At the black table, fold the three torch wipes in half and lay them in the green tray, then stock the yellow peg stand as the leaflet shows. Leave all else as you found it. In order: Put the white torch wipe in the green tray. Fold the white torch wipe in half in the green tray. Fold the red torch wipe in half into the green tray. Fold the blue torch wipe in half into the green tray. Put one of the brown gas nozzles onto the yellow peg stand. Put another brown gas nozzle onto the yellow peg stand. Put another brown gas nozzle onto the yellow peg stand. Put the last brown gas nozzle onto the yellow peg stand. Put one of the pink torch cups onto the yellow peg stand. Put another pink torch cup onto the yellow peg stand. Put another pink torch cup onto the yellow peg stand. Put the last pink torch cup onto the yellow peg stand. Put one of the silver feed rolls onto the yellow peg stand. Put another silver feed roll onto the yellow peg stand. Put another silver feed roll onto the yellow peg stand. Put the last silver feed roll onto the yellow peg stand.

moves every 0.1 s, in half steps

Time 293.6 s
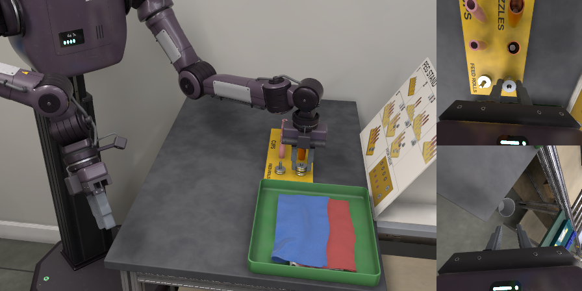C531 R440664455533585458553447434031e348574476 L552684538500600500598500483029e481641592

L499502502
hold
hold
L497500501500500500514
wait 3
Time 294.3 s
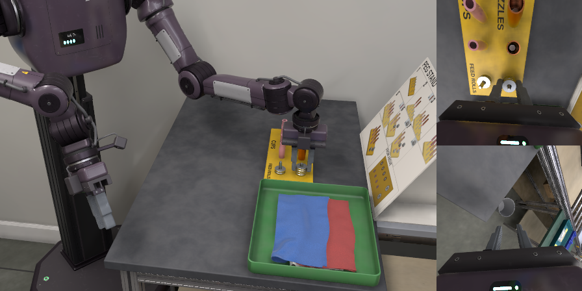C531 R440664455533585458553447434031e348574476 L552684538500600500598500483031e481641592

hold
hold
L499494502
L499488502
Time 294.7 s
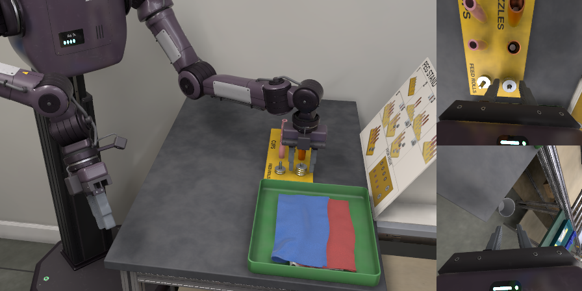C531 R440664455533585458553447434031e348575476 L552684538500600500598500483043e481641592

L499482502
L499476502
L499472502
L499470504
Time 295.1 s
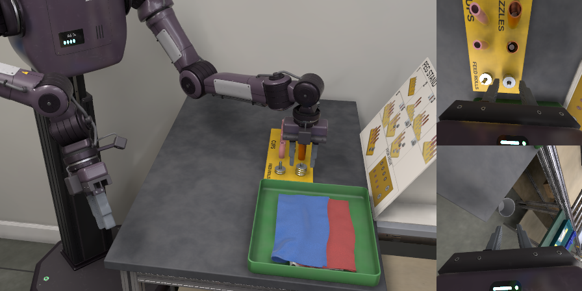C531 R440664455533585458553447434031e348574476 L552680538500600500598500483043e482641592

L499474504
L497482501
L497490501
L499494502
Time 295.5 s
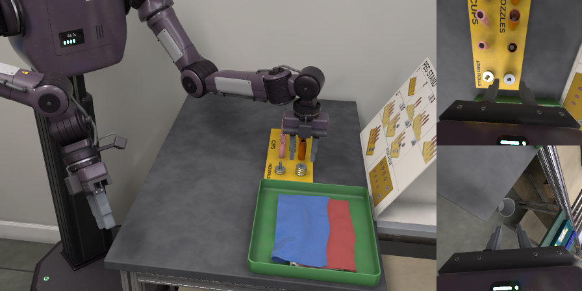C531 R440664455533585458553447434031e348574476 L552676538500600500598500483043e483640593

hold
hold
hold
hold
L509496503
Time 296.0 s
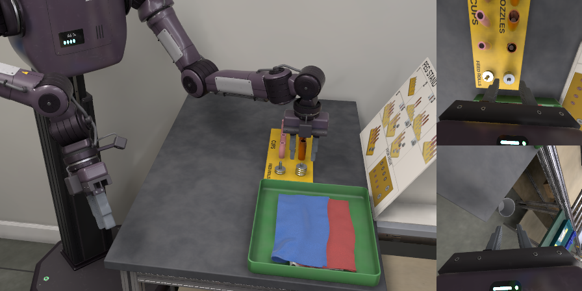C531 R440664455533585458553447434031e348574476 L552675538500600500598500483043e483640593

L523494506
L538490511
L547488517500500500503
L549486524
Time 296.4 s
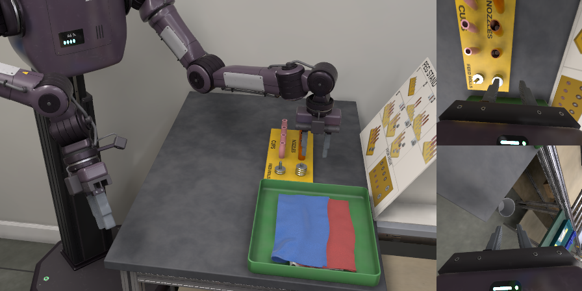C531 R440664455533585458553447434031e348574476 L560674540500600500598500483043e487636591

L542488530
L531492539501500498500
L520496545
L514498556503500499500
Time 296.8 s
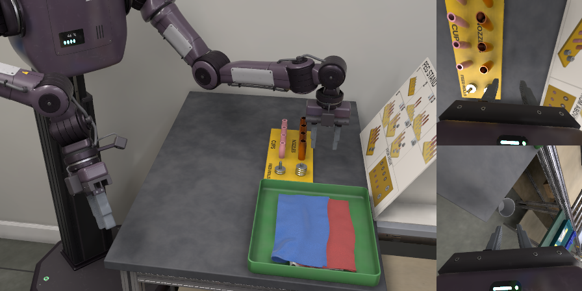C531 R440664455533585458553447434031e348574476 L568673549500600501598500482046e491634593

L513498564504500499500
L513498572504500499500
L514498579504500499500
L515498584504500499500
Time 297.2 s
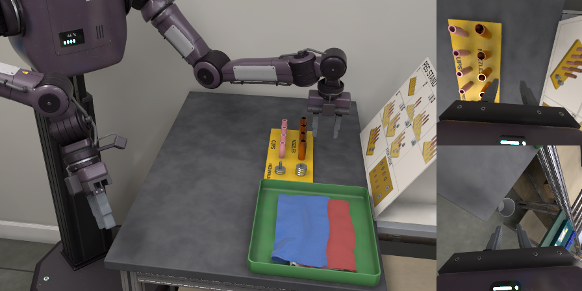C531 R440664455533585458553447434031e348574476 L572672565501600504598500482046e492636601

L514498586504500499500
L514498588504500499500
L514498586505500498500
L512498581
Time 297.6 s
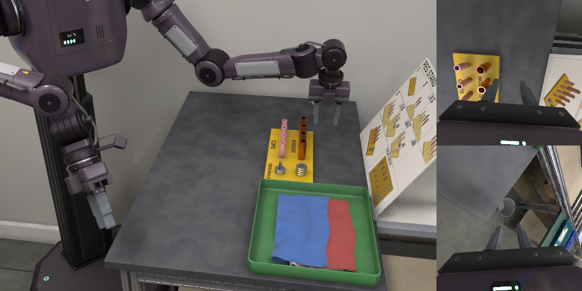C531 R440664455533585458553447434031e348574476 L575673584502600507598500482046e492639610

L511498578504500499500
L510498574
L508500568
L508504568
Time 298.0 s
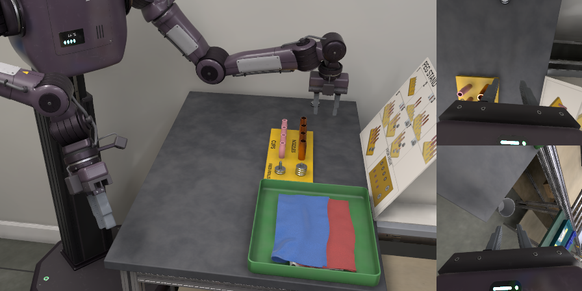C531 R440664455533585458553447434031e348575476 L578673600502600509598500482046e492639616

L506506568
L504508567
L502508566
L500510566
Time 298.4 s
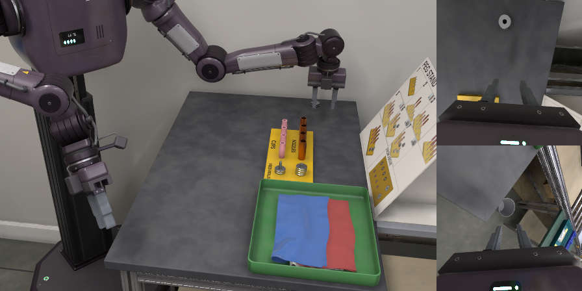C531 R440664455533585458553447434031e348575476 L579675615501600508598500482046e491640621

L500512566
L498516565
L499516563
L497516563
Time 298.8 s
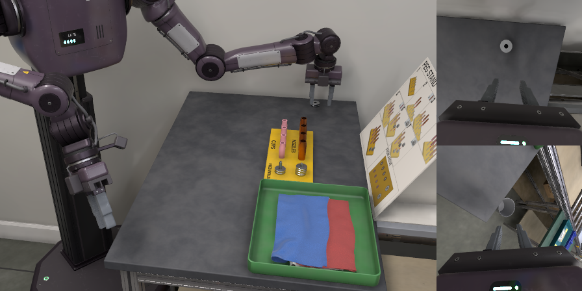C531 R440664455533585458553447434031e348575476 L580679629501600508598500482046e490641626

L495516562
L494518557
L495516551
L496512541
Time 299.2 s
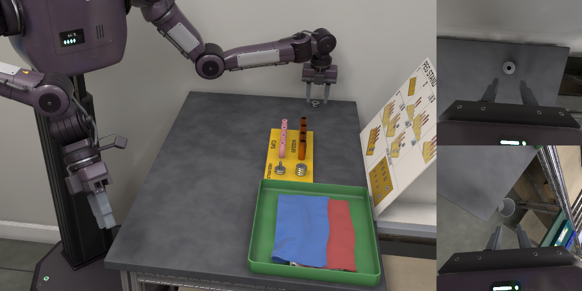C531 R440664455533585458553447434031e348575476 L579683641501600508598500482046e489641629

L496508528
L497504516
hold
hold
hold
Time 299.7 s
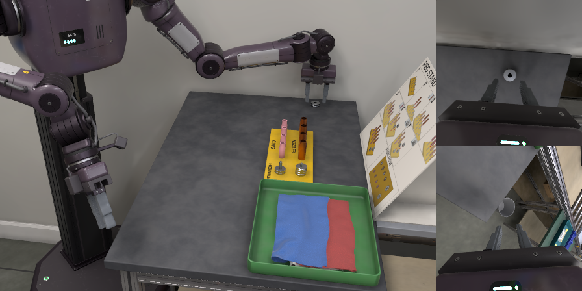C531 R440664455533585458553447434031e348575476 L579685644501600509598500482046e489641630

hold
hold
L496496499
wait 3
L497500503
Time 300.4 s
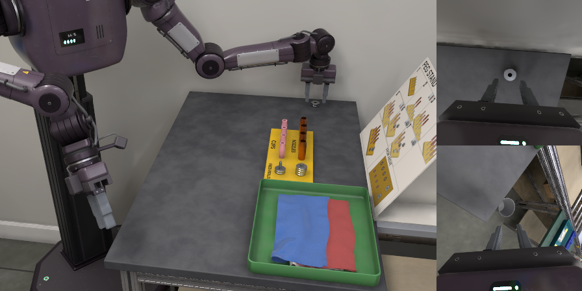C531 R440664455533585458553447434031e348575476 L579684644501600509598500482046e489641630

L498502506
L499504508
L499504508
L499504508
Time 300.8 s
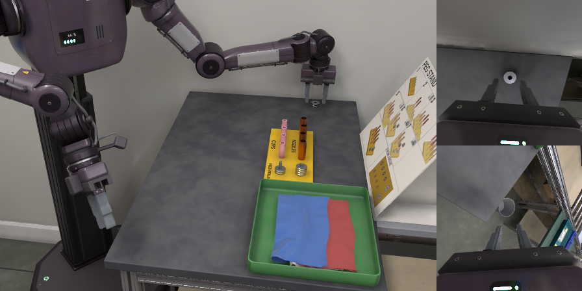C531 R440664455533585458553447434031e348575476 L579686645501600509598500482046e489641631

L499504508
L499504508
L499506508
L498508506
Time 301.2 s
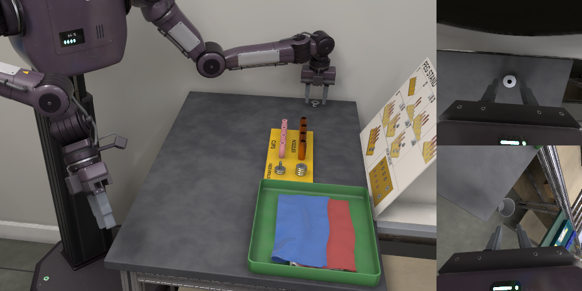C531 R440664455533585458553447434031e348575476 L579687647501600509598500482046e489641631

L497508503
L497506501
L497506501
L497504501
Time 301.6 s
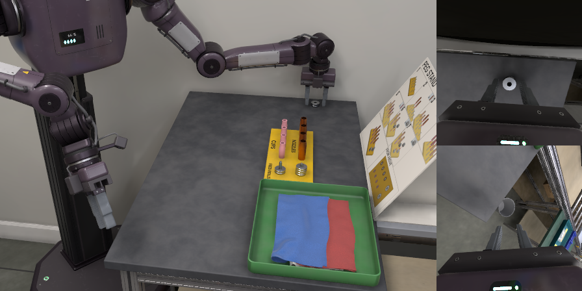C531 R440664455533585458553447434031e348575476 L580689647501600509598500482046e489641631

hold
hold
L497498501500500500460
L498498499500500500460
L498498499500500500460
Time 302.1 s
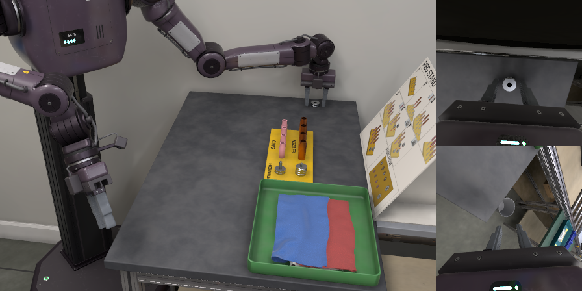C531 R440664455533585458553447434031e348575476 L580690647501600509598500482046e489641631

hold
hold
L497496501501500498468
hold
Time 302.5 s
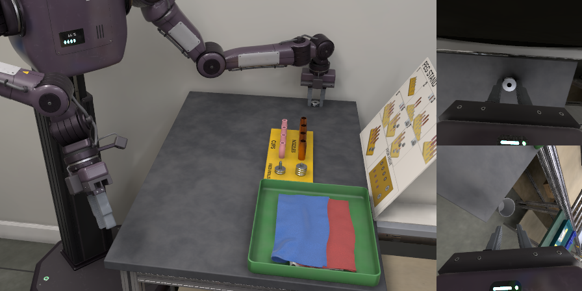C531 R440664455533585458553447434031e348575476 L580690648502600509598500482029e489641631

hold
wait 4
L496494499
L496490499
L496488499
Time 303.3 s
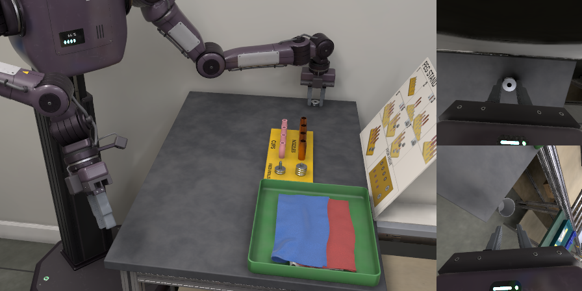C531 R440664455533585458553447434031e348575476 L579689647502600509598500482029e489641631

L497486497
L496484494498498499500
L497484490
L499486478500500500500
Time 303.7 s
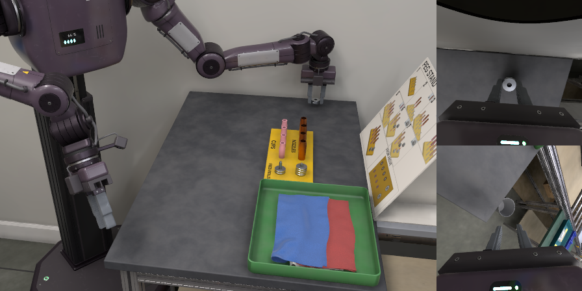C531 R440664455533585458553447434031e348575476 L579686645502600508599500483029e489641631

L499486468
L499486455
L499486444
L500488434
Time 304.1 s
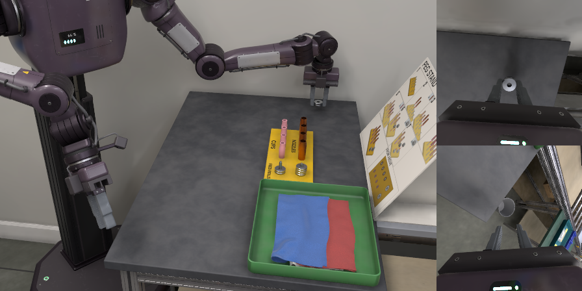C531 R440664455533585458553447434031e348575476 L580684635502600509599500483029e489641628

L500490428
L498488421
L497488418
L498488416
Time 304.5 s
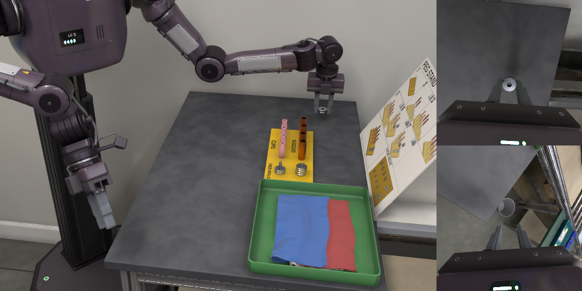C531 R440664455533585458553447434031e348575476 L580682617502600509599500483029e490641623

L496490416
L493490419
L489488422
L486488425
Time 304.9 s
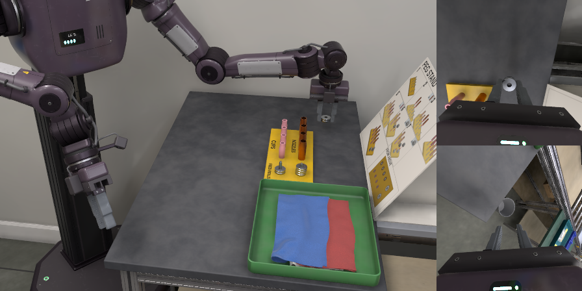C531 R440664455533585458553447434031e348575476 L579680599502600509599500483029e491640616

L484490426
L484488424
L483490422
L483490417
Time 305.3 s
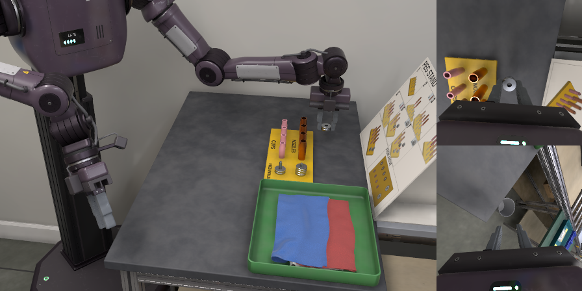C531 R440664455533585458553447434031e348574476 L576678582502600509599500483029e492639610

L483490417
L483488417
L482490419
L484490424
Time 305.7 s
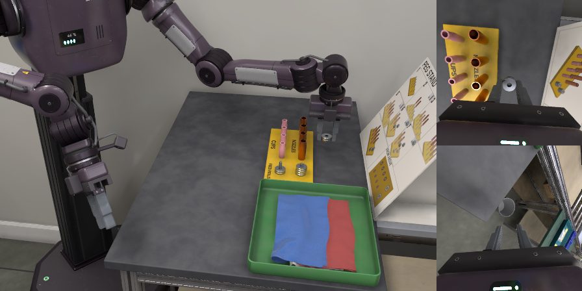C531 R440664455533585458553447434031e348574476 L573677564502600509599500483029e493635602

L486492427
L486492431
L482492436
L472492441
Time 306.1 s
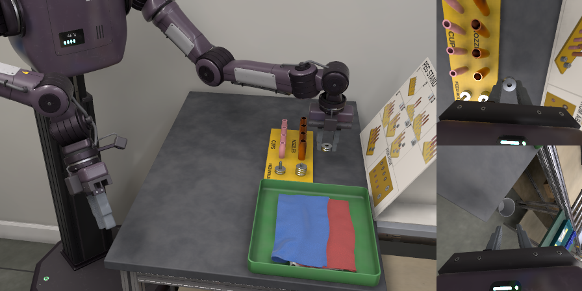C531 R440664455533585458553447434031e348574476 L570675549502600509599500483029e494631593

L461492444
L450494450
L442494460
L440496477499500502500e475524500
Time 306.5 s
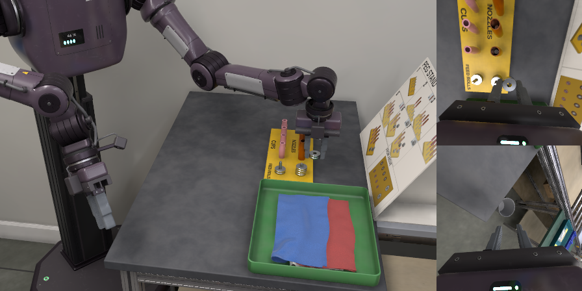C531 R440664455533585458553447434031e348574476 L559674538502600509599499483029e490633590

L446496490
L449498501
L447500507
L444500508
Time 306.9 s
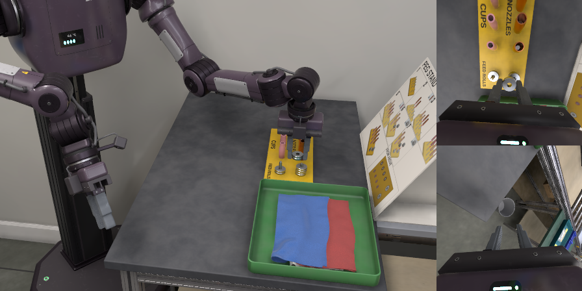C531 R440664455533585458553447434031e348575476 L547675538502600508599500483029e484640594

L446500508
L455500507
L466502507
L479502505
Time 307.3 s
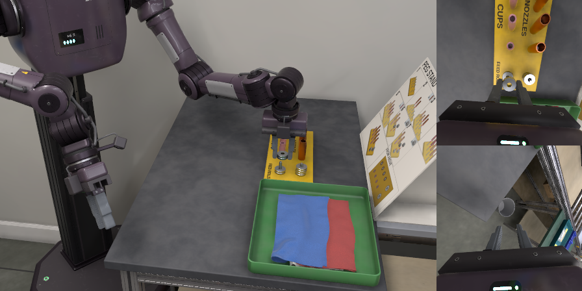C531 R440664455533585458553447434031e348575476 L538675539501600508599500483029e480644599

L490504503
L497506501
L497508501
L499506502
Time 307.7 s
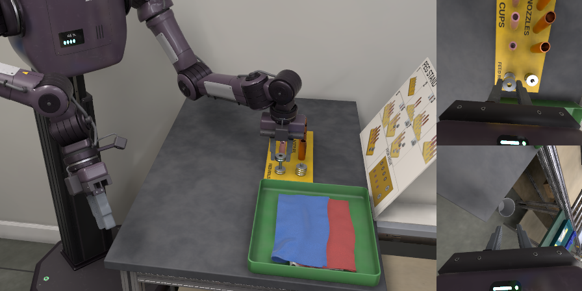C531 R440664455533585458553447434031e348575476 L538677539501600509599500483029e479645599

L499504502
hold
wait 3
L499498504
L501500504
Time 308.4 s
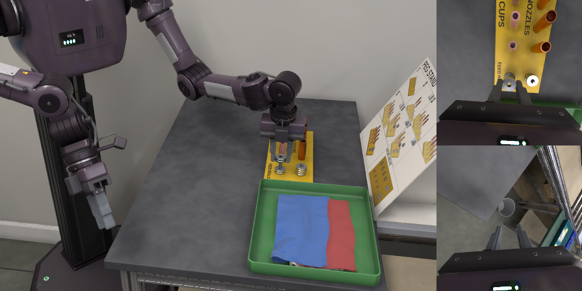C531 R440664455533585458553447434031e348575476 L538677539501600509599500483029e479645599

hold
hold
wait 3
L497502501
L497506501
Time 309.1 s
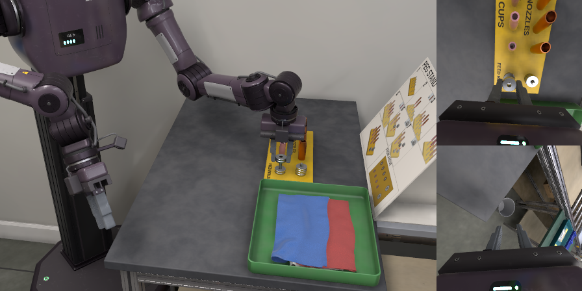C531 R440664455533585458553447434031e348575476 L538678539501600509599500483029e479645599

L499510504
L499510504
L499510502
L499508502
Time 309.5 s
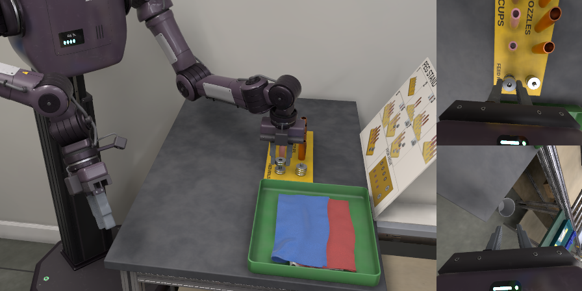C531 R440664455533585458553447434031e348575476 L538680540501600509599500483029e478646599

L499508502
L497510501
L497510501
L499508502
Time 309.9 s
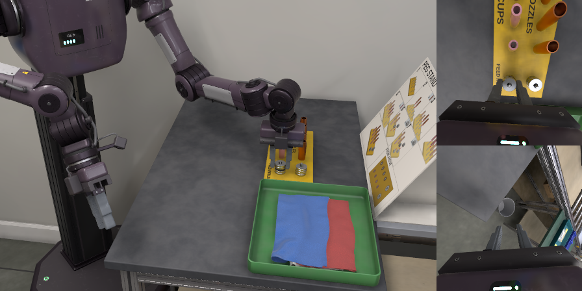C531 R440664455533585458553447434031e348575476 L538683540501600509599500483029e477646599

L499506502
hold
hold
L499498502500500500514
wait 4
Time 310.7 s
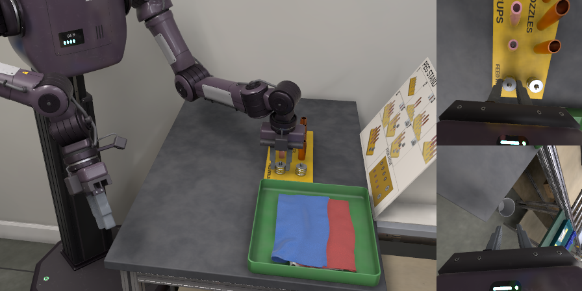C531 R440664455533585458553447434031e348575476 L538684540501600509599500483029e477646599

hold
hold
hold
hold
L497494501
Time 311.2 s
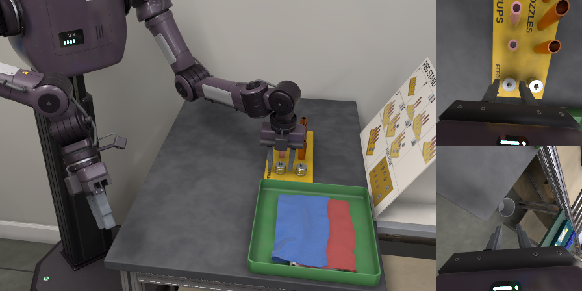C531 R440664455533585458553447434031e348575476 L538684540501600509599500483043e477646599

L497488501
L499480502
L499474502
L499472502
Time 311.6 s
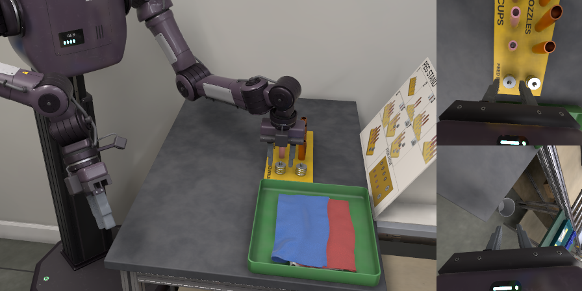C531 R440664455533585458553447434031e348575476 L538680539501600508599500483043e478646599

L499474504
L499480504
L497486501
L497492501
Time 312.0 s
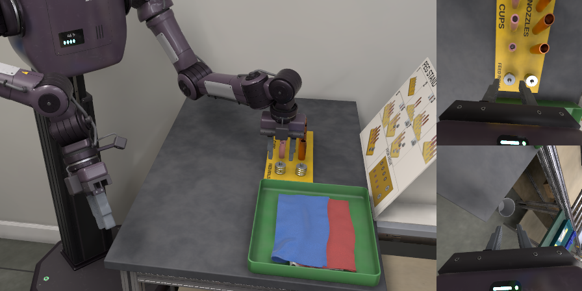C531 R440664455533585458553447434031e348575476 L538676540501600509599500483043e480645600

hold
L499498502
hold
R499498502500500500507 L497498501498500499503
L494496500497500497500
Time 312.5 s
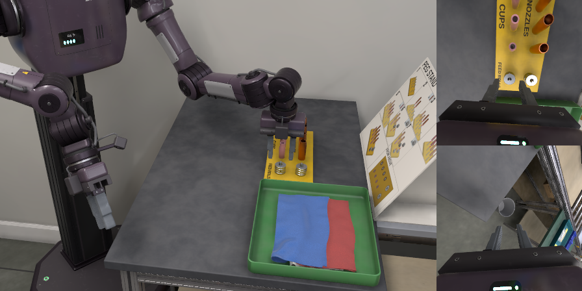C531 R440664455533585458553447434031e348575476 L538675539502600508599500483043e480645600

R499498502500500500515 L487494500495502496507
L482494498491504495500
R497498501500500500509 L476492496487504493505
L472488496486504493500
